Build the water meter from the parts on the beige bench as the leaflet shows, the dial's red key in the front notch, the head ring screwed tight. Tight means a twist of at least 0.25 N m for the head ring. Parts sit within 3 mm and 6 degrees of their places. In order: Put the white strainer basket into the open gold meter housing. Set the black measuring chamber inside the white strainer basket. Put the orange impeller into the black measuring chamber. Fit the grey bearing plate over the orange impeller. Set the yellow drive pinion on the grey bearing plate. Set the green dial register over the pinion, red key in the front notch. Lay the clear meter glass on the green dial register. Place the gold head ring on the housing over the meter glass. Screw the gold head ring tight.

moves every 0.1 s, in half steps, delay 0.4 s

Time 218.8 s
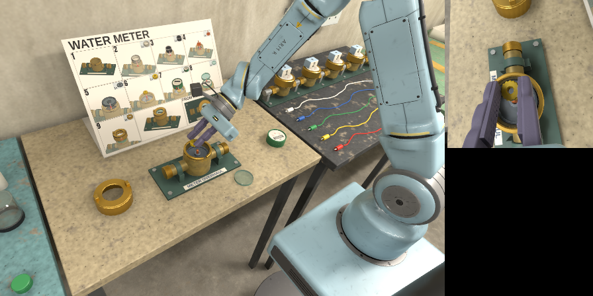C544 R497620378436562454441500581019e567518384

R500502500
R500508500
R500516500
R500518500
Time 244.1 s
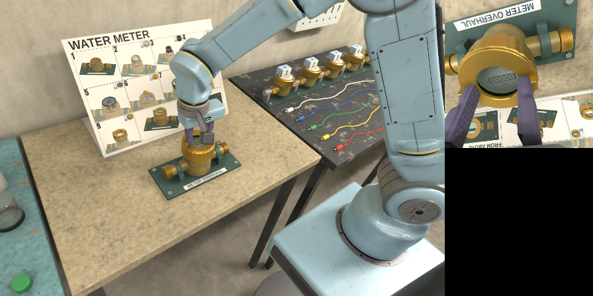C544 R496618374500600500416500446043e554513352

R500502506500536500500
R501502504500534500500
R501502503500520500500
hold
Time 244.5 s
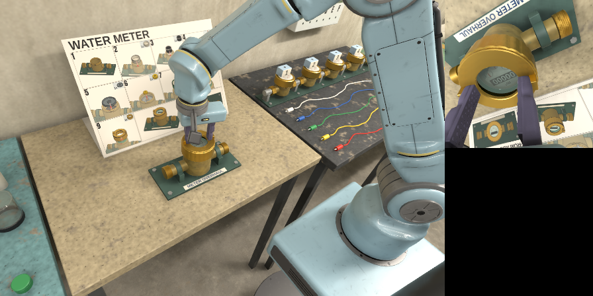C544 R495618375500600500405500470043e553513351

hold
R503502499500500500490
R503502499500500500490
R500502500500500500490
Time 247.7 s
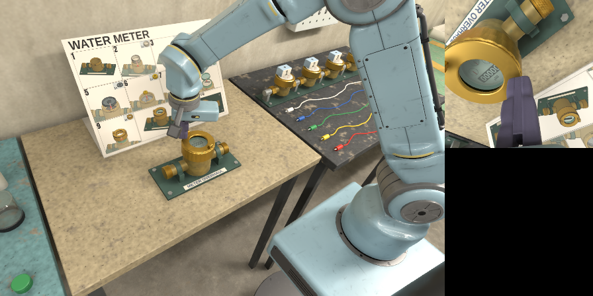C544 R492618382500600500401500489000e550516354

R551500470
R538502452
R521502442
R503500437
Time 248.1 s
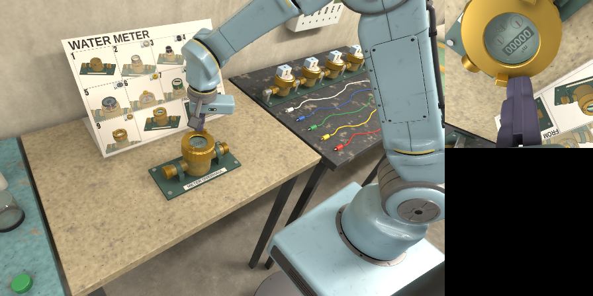C544 R504618386500600500401500489000e558511355

R480500442
R463500449
R446500466
R440500485
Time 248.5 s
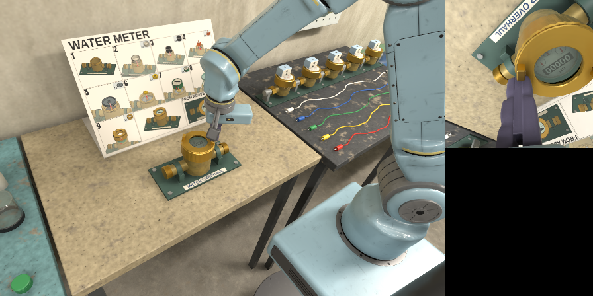C544 R510618376500600500401500489000e562508349

R440502508
R446502527
R458500546
R473500556
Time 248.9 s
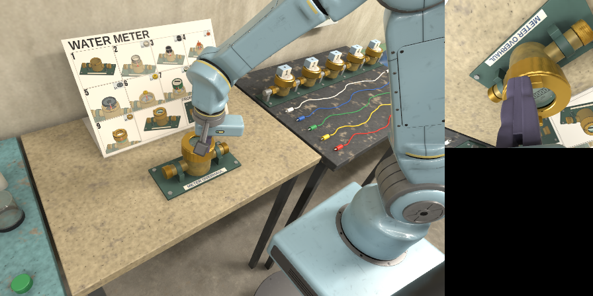C544 R502618367500600500401500489000e556511346

R495500562
R516500561
R537500551
R550500537
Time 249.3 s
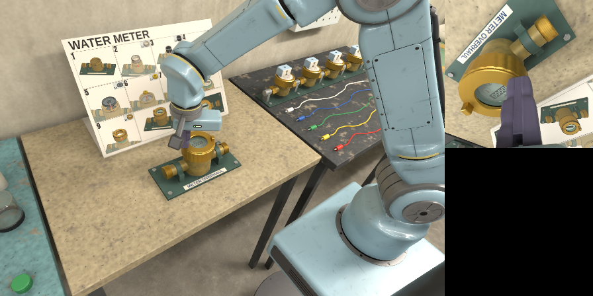C544 R491618374500600500401500489000e550516350

R558500515
R561502496
R558502476
R545500457
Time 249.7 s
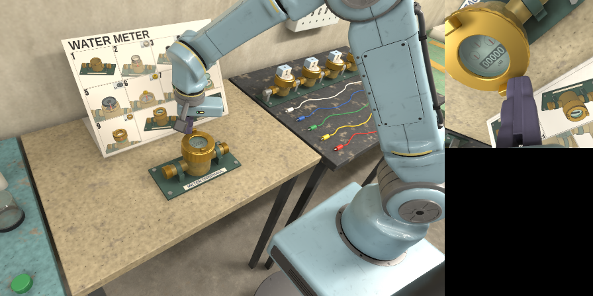C544 R496618386500600500401500489000e553514356

R527500444
R509500439
R486500440
R469500444
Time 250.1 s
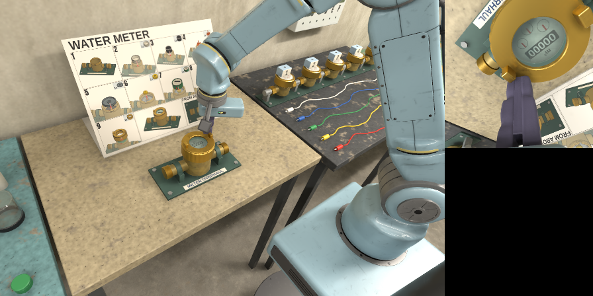C544 R508618384500600500401500489000e560509353

R451500459
R442502479
R438500501
R445500518
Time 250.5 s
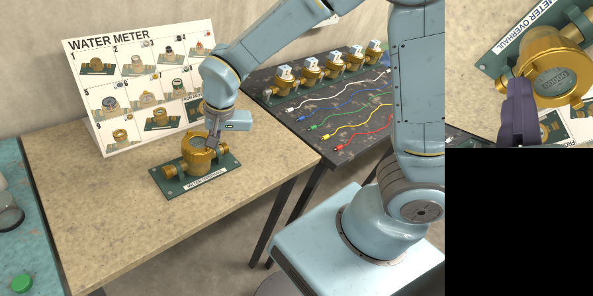C544 R509618371500600501401500489000e560509347

R466500518
hold
R498500499
hold
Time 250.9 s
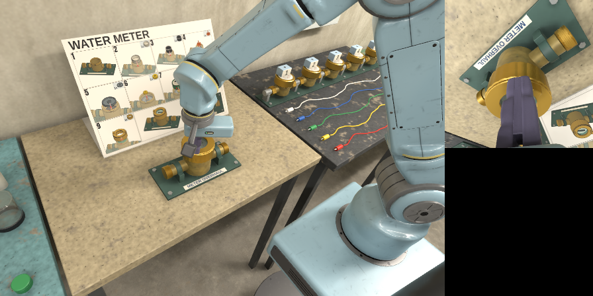C544 R496618368500600500401500489000e553513347

R499500504
R489500524
R481500548
R490500562
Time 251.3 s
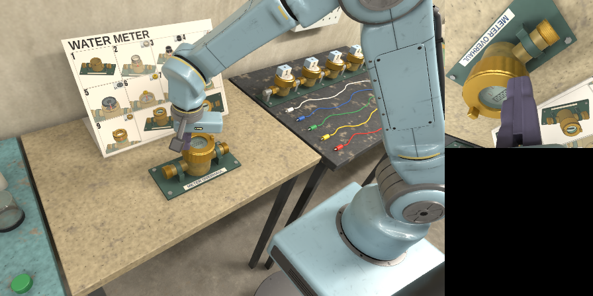C544 R493619370500600500401500489000e551514348

R507500562
R526500552
R539502540
R547500523
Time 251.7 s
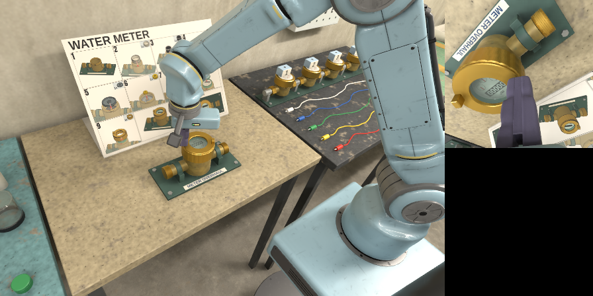C544 R491619376500600500401500489000e549516352

R543500509
R534500500
R527500495
R520500492
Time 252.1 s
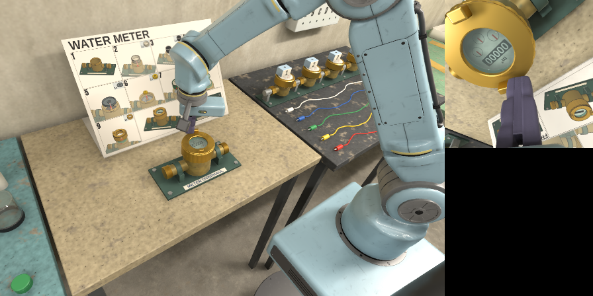C544 R497619386500600500401500489000e553514356

R515500493
hold
hold
hold
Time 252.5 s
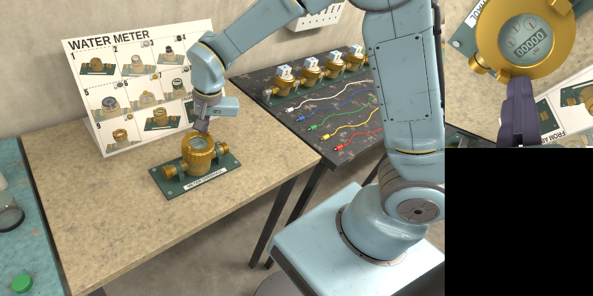C544 R504619386500600500401500489000e557512355

R500498500
R495494502499500497540
R495474502498500499540
R500452500500500500540
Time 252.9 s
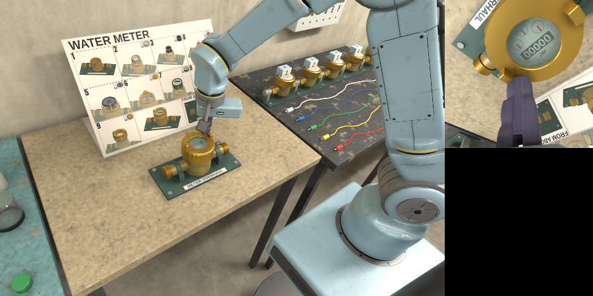C544 R505619386499600501401499489000e557512355

R511434493500500500540
R521428488500500500540
R533432484500500500539
R540444483
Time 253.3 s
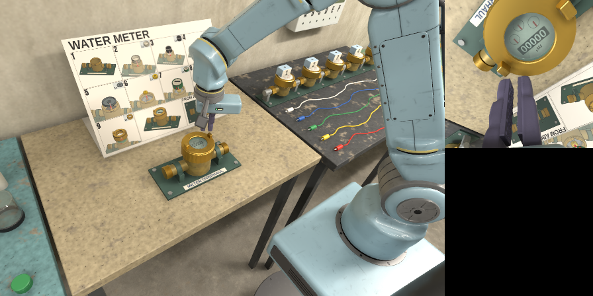C544 R504613386500600500401500489019e560510354

R527468489
R510490495
hold
hold
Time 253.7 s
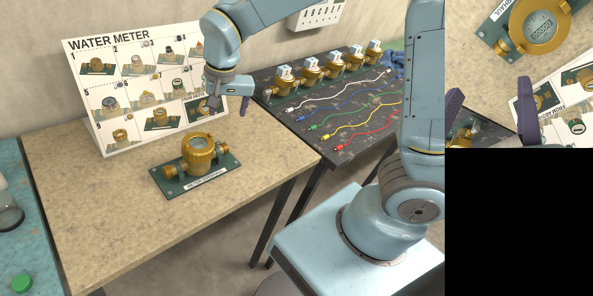C544 R511599383499600500401499489072e572504350

hold
hold
hold
hold
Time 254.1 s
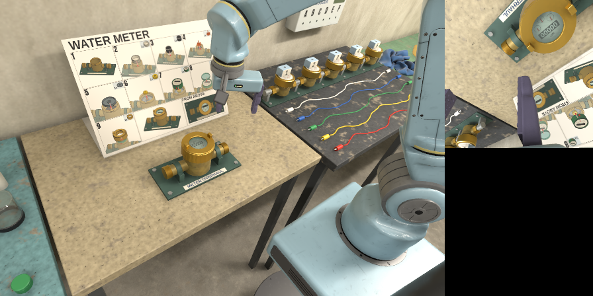C544 R512597382500600500401500489072e573503349

hold
hold
hold
hold
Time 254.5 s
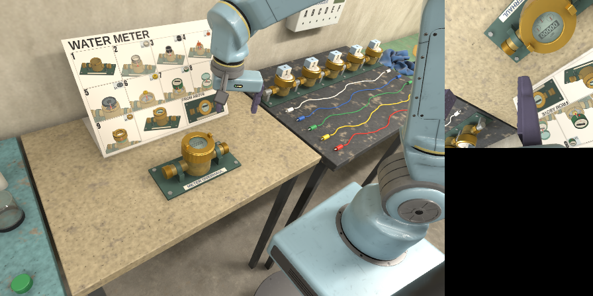C544 R512598382500600500401500489072e573503349

hold
hold
hold
hold
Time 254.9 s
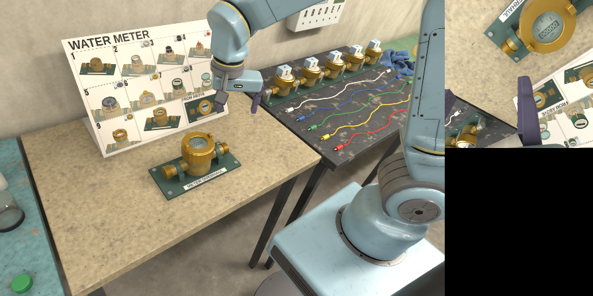C544 R512598382500600500401500489072e573503349

done
